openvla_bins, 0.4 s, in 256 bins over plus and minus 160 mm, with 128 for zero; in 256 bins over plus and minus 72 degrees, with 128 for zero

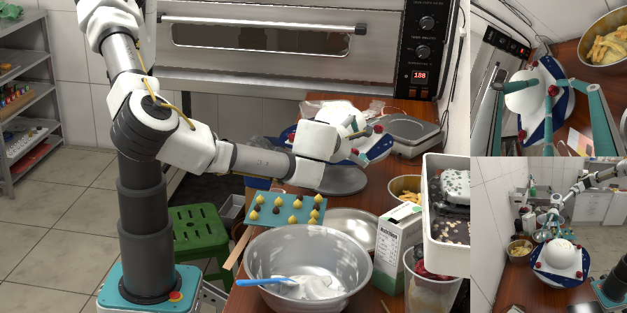R 291 -20 1502, 45 5 89, -22 97 5, 41, tips 0 -31 200, 22 13 200, -21 12 200. Base. Camera 1628, -1 -89 -46

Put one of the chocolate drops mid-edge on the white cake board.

128 109 118 128 128 128 61 128 131 128 128 128 127 127 128 127 128 128 128
